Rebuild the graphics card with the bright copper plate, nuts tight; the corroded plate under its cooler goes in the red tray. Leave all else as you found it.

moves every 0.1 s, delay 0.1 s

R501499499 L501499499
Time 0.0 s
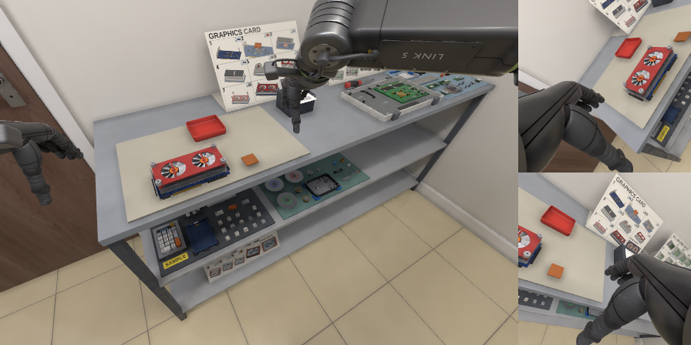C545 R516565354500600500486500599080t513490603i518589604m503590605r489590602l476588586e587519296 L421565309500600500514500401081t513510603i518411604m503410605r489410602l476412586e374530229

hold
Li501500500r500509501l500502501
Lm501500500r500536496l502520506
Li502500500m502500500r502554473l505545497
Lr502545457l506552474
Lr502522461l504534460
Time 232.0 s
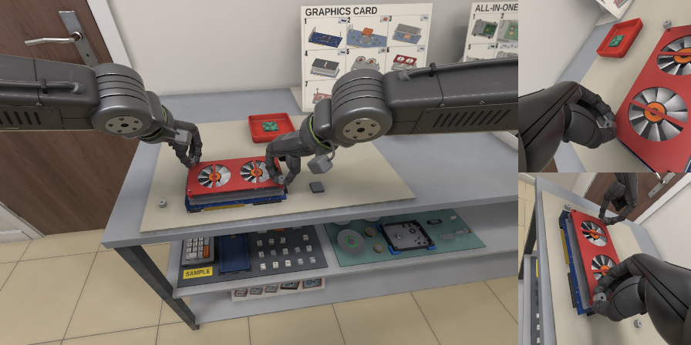C545 R510581323502600499427502568007t512529604i520547605m506550605r492534550l483533546e600525289 L463581336499600497465497406007t512470604i520451605m505449605r492467550l482467545e400515269

R500498500502570501500i499495498r500501498l500500498e449463513 L499498500502569498500
R500499499502570500500e432451507 L500499500502569498500
R500499499502569499500t503512496l500501499e416439494 L500499500501569498500i499507497r500499499l500499500
R501499499502566499500e411442485 L501499499500566497500
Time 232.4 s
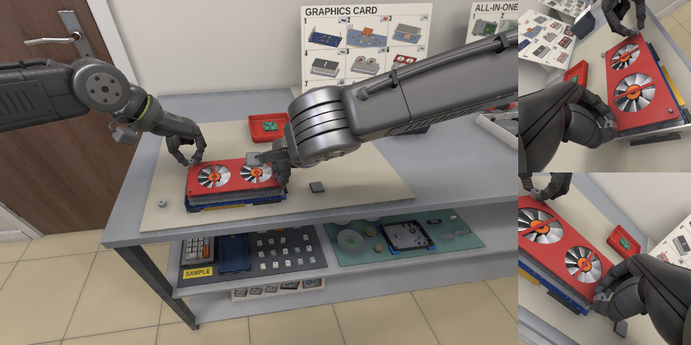C545 R510582323499600498495502600007t512529604i520547605m506551605r492534548l482534544e586512292 L463581336498600499410498456008t513470604i520451606m505450605r492466548l482466543e392530271

R501498499501561498500t503510497i499496499r500501499l500501500e417454481 L501499499500561497500t501489496i499506497m500505498
R501498499501545499500t501504499i499498500m500497499l500499500e439472485 L501499498500545498500t500495498i499503499m500502499
Rt499500500i499500500m500501500r500499500 Lt500501500i499500500m500499500r500501501l500501500
Rt499499500i500501500r500499501 Lt500501500i500499501
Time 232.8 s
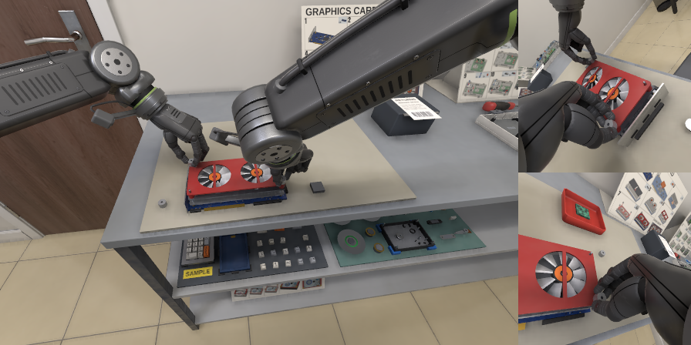C545 R510581323499600500553501585008t512529604i520548605m506551605r492535547l482534543e561496286 L463581336500600500401500516008t513471604i520450605m505450605r492465547l482465543e399539280

R501499498500501499500t500499500i500502500m500502500 L502498498500502500500t500502500i500498500m500498500
R501499499500482499500t500498500m500502500 L501499499500482501500t500502500i500497500m500498500
R501499499500460500500t500496500i500504500m500505500 L501499499500459501500t500504500i500495500m500495500e480487479
R501498498500441500500t500495500i500506500r500500503l500500501e567524507 L500498499500441501500t500505500i500495500r500500503l500500502
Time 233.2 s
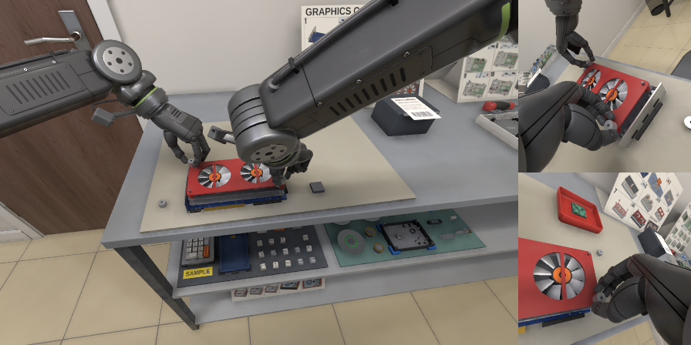C545 R510581323500600500549500587013t512527605i520550605m506554606r492534548l482534543e558495285 L463581336500600500401500512014t512474604i520448606m505447605r492466548l482466543e399540281

R501498498500432501500t501496500m500502500r500499503l501499504e584541510 L501497498501432500500t500504500l500501503
R501498498501428501500r500499503e588556510 L502497499501429499500r500500506l501501505
R502498500501428501500r500499503 L502497499501429498500r499499504
R503498500502429501500r500500502 L501497498501430498500l500500503e518449485
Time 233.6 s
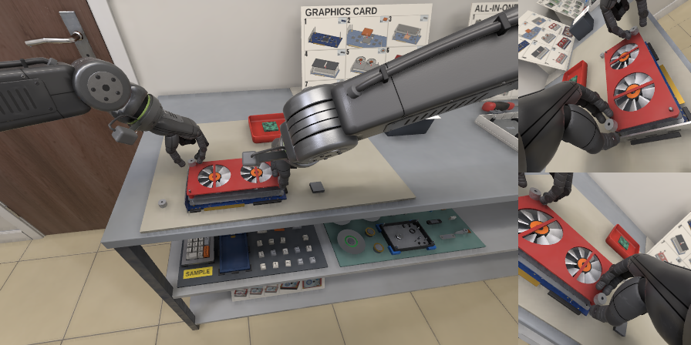C545 R510581323501600498477502597021t512522604i520556605m506557606r492533552l482533547e581505288 L462581336497600499419497441022t512478604i520443606m505444605r492467553l482467547e393530272

R502498500502429502500m499500500r500500502l500500501e549550498 L501497498502430498500r500500502e526457495
R501499501501429502500l500500501e536555506 L500498499502429499500l500500501
R500499502501429502500r500500502l500500501 L500499500503429500500
R501500502500429503500l500500502 L500499501503428501500
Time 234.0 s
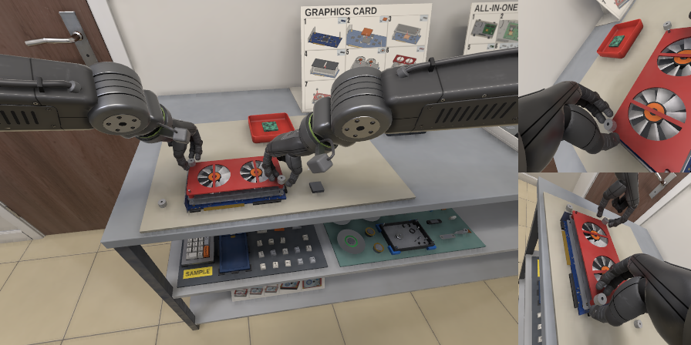C545 R510581323503600499415503552022t513522604i520556606m505557606r492533554l482533548e598521288 L463581336501600497485497401022t512478604i520443606m505443605r492466555l482467549e400515269

R500500501500427503500 L500499501502427502500l500500501e564474522
R500500500499426503500t500505500i500494500m500494500r500501501 L500499500502426502500t500495500i500506500m500505500e576473519
R499499499499425503500 L499500499501425502500e579479518
R498499498498437503500t500505500i500494500m500494500 L500499498501438502500t500495500i500506500e569486513
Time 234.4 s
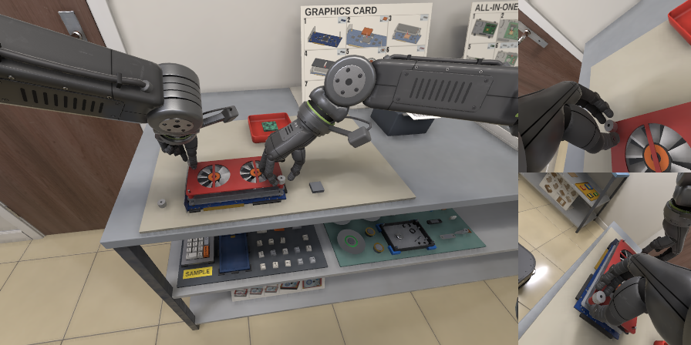C545 R510581324503600501403503475017t513524605i520554606m505554606r492533555l482533550e597534295 L463581336502600499561498421018t512476605i520446606m505446605r492466555l482467550e418506275

R497499498498459503500t500505500i499494500 L500499498501460502500t500495500i500506500m500505500
R498499498t500504500i499499499m500500499 Lt500495500i500506500m500505500e528495502
Rt500501499i499498499m500498499 Lt501500500i500507500
Rt500506498i499496499m500496499r500500499 Lt501496499i499503499m500501499
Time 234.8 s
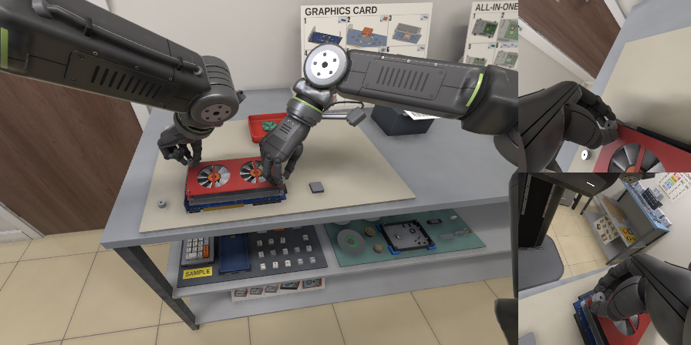C545 R510581323500600500424500435010t513527605i520550606m505551605r492534556l482533550e589538302 L463581336501600500589499455009t512473605i521451606m505450606r492466555l482467550e434502277

Rt501511496i499494498m500494498r500500497l500500498 Lt501491497i498505497m500503498r500500499l500500499
Rt501514495i499493498m500494497l501500498 Lt501486495i497507496m500505497r500500497l501500498
Rt501510497i500496498m500496498 Lt501488496i498507497m500504498
R499499498501503500500r500500498l501501498 L499499499500503500500t501491497l501500498
